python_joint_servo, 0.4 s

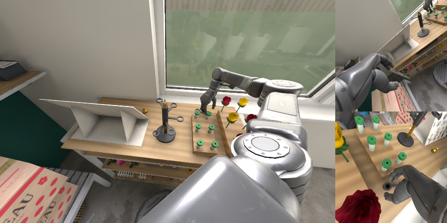R joints 61 79 -74 65 113 -89 -93, 316 -571 62, -25 -20 -95, 15 96 -24, 40, tips 15 19 124, 24 75 125, 6 74 126, -10 40 66, -21 39 60. L joints 132 82 -90 117 119 -86 0, 312 299 402, 0 0 -100, -71 71 0, 46, tips 15 -16 124, 24 -77 126, 6 -77 125, -10 -40 66, -22 -39 60. Torso joints 376. Base. Head -35 47. Camera 56 -47 589, 56 -40 -73, -58 -82 0
right.servo_j([1.062, 1.375, -1.293, 1.130, 1.967, -1.561, -1.629])
right.gripper.move(0.040)
right.move_thumb(0.015, 0.019, 0.124)
right.move_index(0.024, 0.075, 0.125)
right.move_middle(0.006, 0.074, 0.126)
right.move_ring(-0.010, 0.040, 0.066)
right.move_little(-0.021, 0.039, 0.060)
left.servo_j([2.311, 1.427, -1.564, 2.051, 2.071, -1.508, -0.008])
left.gripper.move(0.046)
left.move_thumb(0.015, -0.016, 0.124)
left.move_index(0.024, -0.077, 0.126)
left.move_middle(0.006, -0.077, 0.125)
left.move_ring(-0.010, -0.040, 0.066)
left.move_little(-0.022, -0.039, 0.060)
torso.move(0.376)
base.move(0.000, 0.000, 0.000)
head.move(-0.617, 0.812)

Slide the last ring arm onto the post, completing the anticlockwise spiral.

right.servo_j([1.008, 1.343, -1.304, 1.091, 1.980, -1.505, -1.667])
right.gripper.move(0.030)
right.move_thumb(0.015, 0.024, 0.124)
right.move_index(0.024, 0.068, 0.125)
right.move_middle(0.006, 0.068, 0.126)
left.move_thumb(0.015, -0.016, 0.125)
left.move_middle(0.006, -0.078, 0.126)
left.move_little(-0.021, -0.039, 0.060)
